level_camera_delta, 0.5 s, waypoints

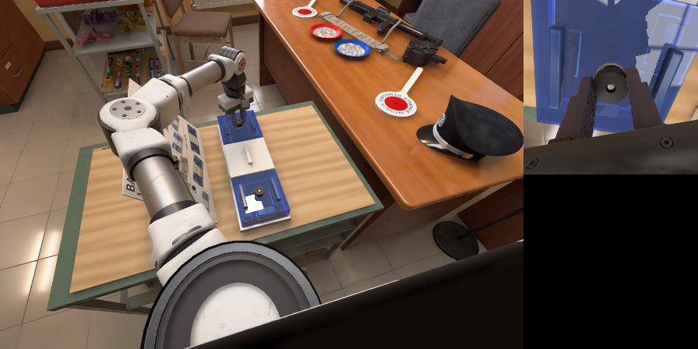R -84 564 619, 0 100 0, -78 0 -63, 29. Base. Camera 668, 0 83 56, 100 0 0

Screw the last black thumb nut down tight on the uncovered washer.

R500500501500606500471 B500500500
